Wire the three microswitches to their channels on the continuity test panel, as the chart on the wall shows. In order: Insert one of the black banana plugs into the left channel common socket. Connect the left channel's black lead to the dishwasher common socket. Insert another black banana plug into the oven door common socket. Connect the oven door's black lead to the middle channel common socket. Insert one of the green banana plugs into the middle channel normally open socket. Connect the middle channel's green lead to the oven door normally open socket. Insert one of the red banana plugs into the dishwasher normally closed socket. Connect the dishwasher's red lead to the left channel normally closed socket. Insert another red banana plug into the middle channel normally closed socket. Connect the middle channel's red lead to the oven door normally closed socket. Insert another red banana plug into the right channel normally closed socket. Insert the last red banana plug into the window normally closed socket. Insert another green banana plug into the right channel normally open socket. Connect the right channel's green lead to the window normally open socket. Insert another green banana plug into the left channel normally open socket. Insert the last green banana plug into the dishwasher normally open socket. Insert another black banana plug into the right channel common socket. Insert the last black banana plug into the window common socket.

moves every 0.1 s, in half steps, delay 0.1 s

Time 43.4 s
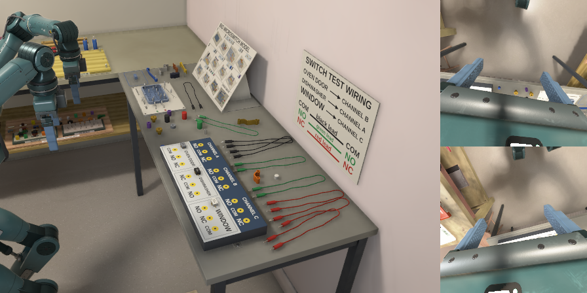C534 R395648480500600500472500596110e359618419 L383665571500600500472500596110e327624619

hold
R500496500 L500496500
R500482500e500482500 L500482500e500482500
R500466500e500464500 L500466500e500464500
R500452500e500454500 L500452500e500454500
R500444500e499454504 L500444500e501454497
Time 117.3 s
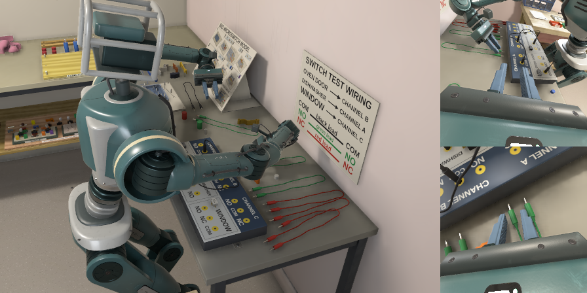C534 R524725550429571494492500600027e526672489 L497685609517536408402500481027e419649633

hold
hold
R500504500500500500473
hold
hold
R500502500
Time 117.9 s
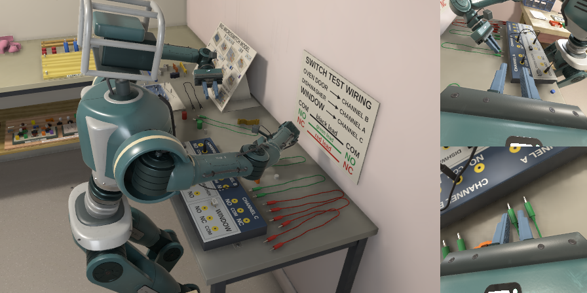C534 R524725550429570495492500600013e526672489 L497685609517536408402500481027e419649633

hold
hold
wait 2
R499474498
R499444498502496499500e519472487
R501422497523472498500e522458484
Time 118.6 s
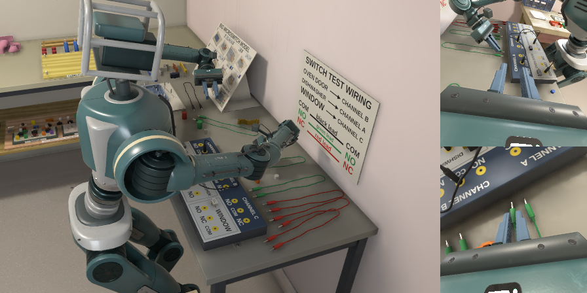C534 R524720550430571494491499600010e528670488 L497685609517536408402500481027e419648633

R499422496544444499500
R501428496557428499500
R501434496561422499500
R500442494559420500500
R500448494558418501500e505468496
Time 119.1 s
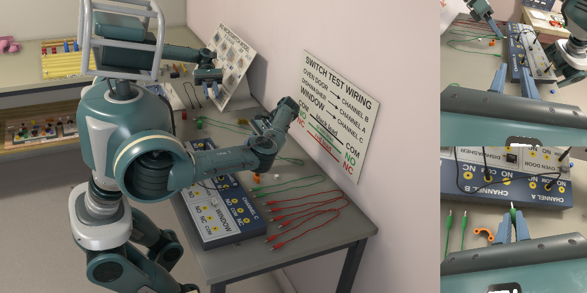C534 R524702549436576489438458566010e531661485 L497685609517536408402500481027e419648633

R501452496556418503500e504458501
R502452495558416507500e504452501
R500454494555416510500e502452499
R497458491553414513500e501456497 Le502502499
R487466488552414515500e502464493
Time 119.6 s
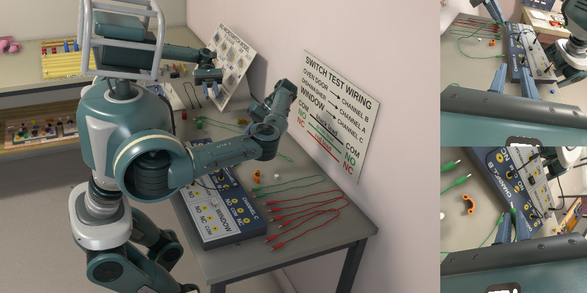C534 R524690547443580483422440482010e532650485 L497685609517536408402500481027e419649633

R477474483552414520500e505470483
R467486480551416524500e507488485
R461498480550416527500e507502483
R457506481551416529500e506508487
R453510483549418531500e504518494
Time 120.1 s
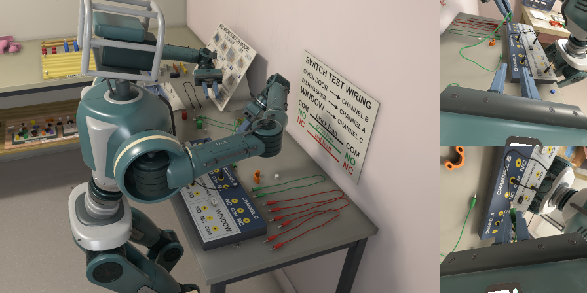C534 R516687543442578476468451419010e533647482 L497685609517536408402500481027e419649633

R453524483549420536500e504524499
R454536485548422538500e499536498
R457554486545428537500e498538505
R462568488541436532500e496540506
R474568492526460520500e495538504
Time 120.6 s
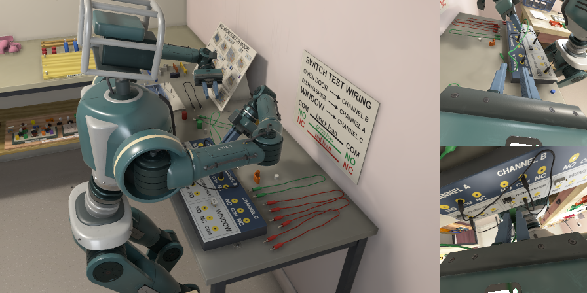C534 R505696538438571466540492409010e534654482 L497685609517536408402500481027e419648633

R485558495e497534497
R492536496e499516498
Re501504496
hold
hold
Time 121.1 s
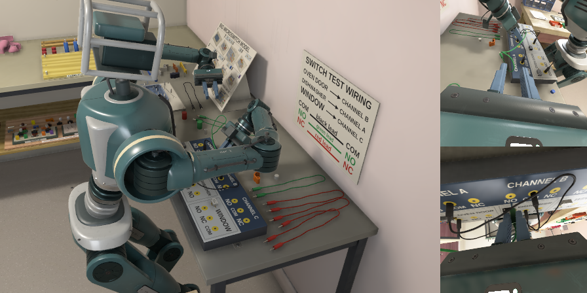C534 R502706537438570465551502414010e533660482 L497685609517536408402500481027e419648633

hold
hold
hold
hold
hold
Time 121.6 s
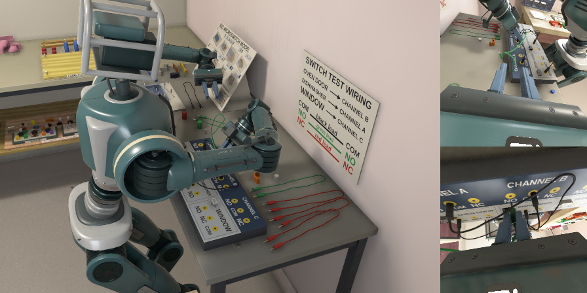C534 R502706537438570465551502414010e533660482 L497685609517536408402500481027e419648633

R500502500
R502506499
R502512499
R500514500
R500512500
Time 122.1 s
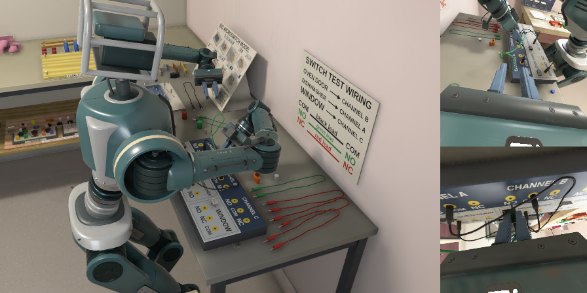C534 R502708537438570465551502414010e533661482 L497685609517536408402500481027e419648633

R500510500
R500510500
R500510500
R500510500
hold
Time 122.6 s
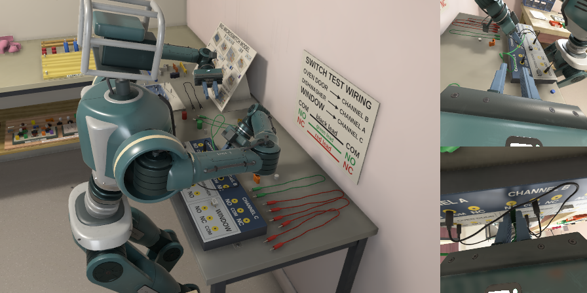C534 R502710537438570465551502414010e532662482 L497685609517536408402500481027e419648633

hold
R500504500
hold
R500506500
R500512500
R500518500
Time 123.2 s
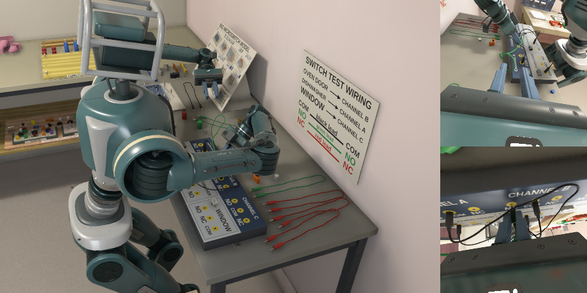C534 R502711537438570465551502414010e532663482 L497685609517536408402500481027e419648633

R500522500
R500522500
R500524500
R499522498
hold
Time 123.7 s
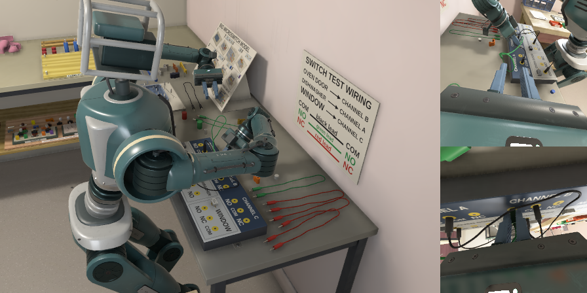C534 R502713537437569464551502414010e532664483 L497685609517536408402500481027e419648633

hold
R500514500
R500506500
R500502500
R500498500
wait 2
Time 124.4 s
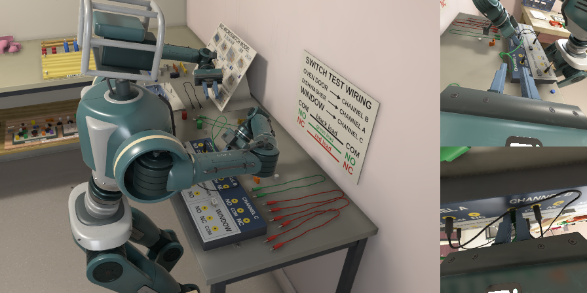C534 R502713537438570465551502414010e532664482 L497685609517536408402500481027e419648633

hold
hold
hold
R500498500500500500517
hold
hold
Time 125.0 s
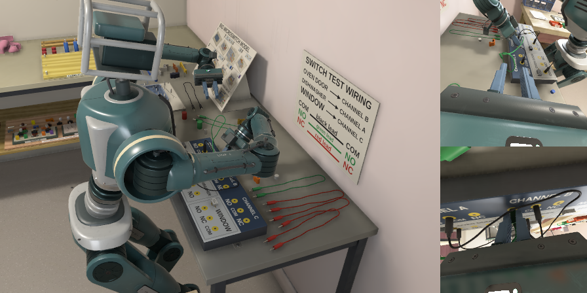C534 R502713537438570465551502414010e532664482 L497685609517536408402500481027e419648633

hold
L501496497
L506478487503498501500
R504496501 L513462470507494502500
R517474505e501476504 L523466439513490502500
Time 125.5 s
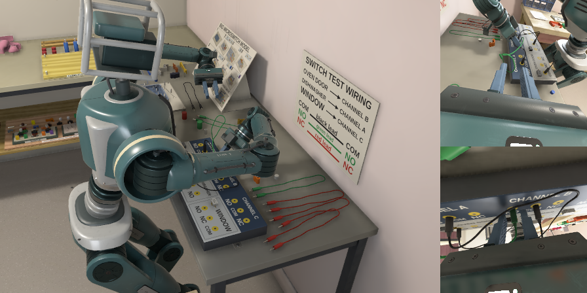C534 R502713537438570465551502414027e532664482 L497683608517537409402499481027e419648633

R531448504 L532486412518486504500
R546422486e513448489 L535516402519482506500
R557412463497506499500e523432464 L536542404522480507500
R558422441483526495500e530438434 L534560411522480507500
R554444430469550492500 L532574416524480508500
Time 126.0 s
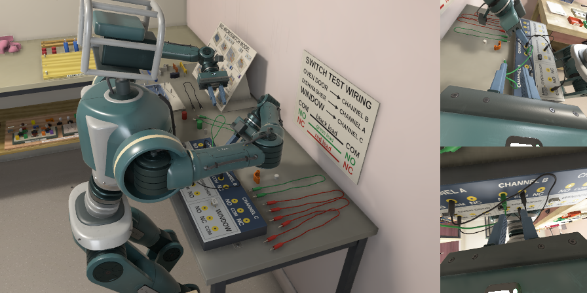C534 R512696533438570466548500412027e536650476 L506684585528553420406500467027e417646633

R545464429459568491500e526470406 L529584426522478509500
R539476435450578492500e518472409 L527590433520480510500
R534480439447582494500e513480412 L522596441518482508500
R530484442443582495500 L519598451515486507500
R527486444442582499500 L513580466508492506500
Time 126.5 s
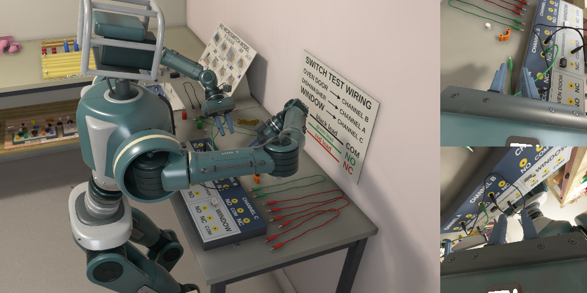C534 R522688518427565481493465407027e540645456 L513704568535567435412500453027e428645633

R525488446440582504500 L508556480503496503500
R524492449439580507500e491480422 L502530493
R523492451440580511500e486474424
R523492451440580515500 Le502492499
R523494451439578520500e482496426
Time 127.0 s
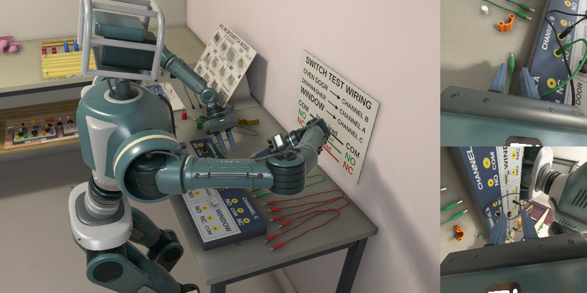C534 R528686504419558505444426463027e539640435 L514717563536571439414500449027e437646632

R522494454440576523500e479514423
R522496454441576525500e473524418
R522494456441576532500e471526423
R524496455443576535500e465522425
R524498455445574541500e462522431
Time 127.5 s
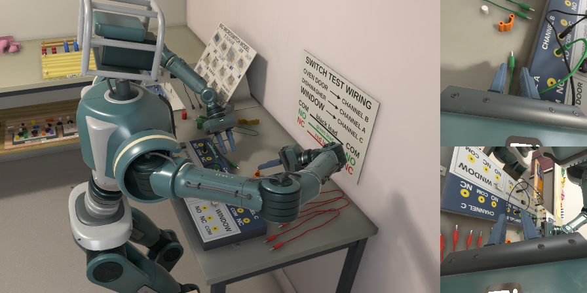C534 R534684492421551533464417542027e533643415 L514716563536571439414500449027e437645632

R526498453446574545500e459518434
R529500451449572548500
R531500449452572551500
R534500446456570554500
R536502440459568557500
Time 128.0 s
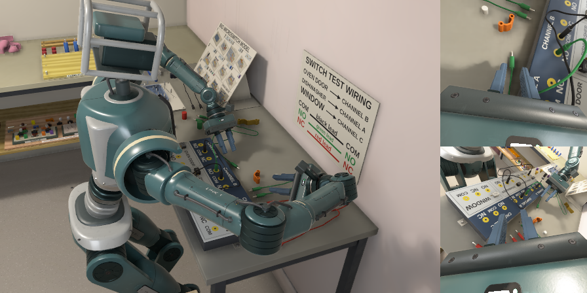C534 R542684479433543560536447577027e522647398 L514716563536571439414500449027e437645632

R540504433463564558500
R541506430469558556500
R535506437480540539500
R527506450490520520500
R514504474
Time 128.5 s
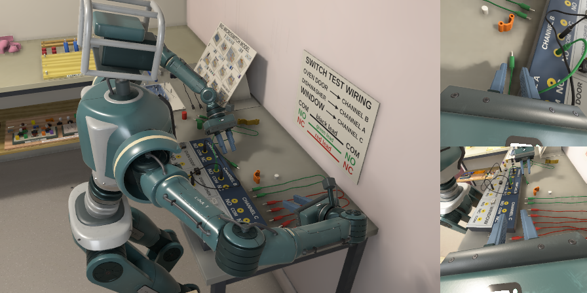C534 R551684463451536580585497553027e512649388 L514716563536571439414500449027e437645632

hold
hold
hold
hold
hold
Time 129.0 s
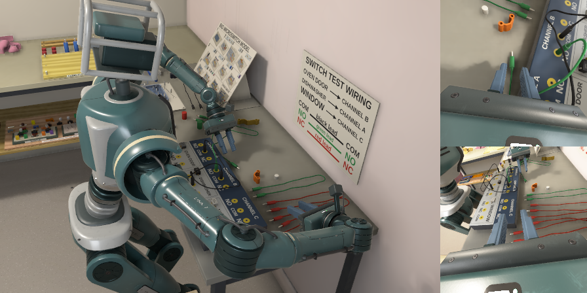C534 R553685459452536580586500551027e511649388 L514716563536571439414500449027e437645632

hold
L506512492500500500495
L512524481
L517532475500502500500
L517532475
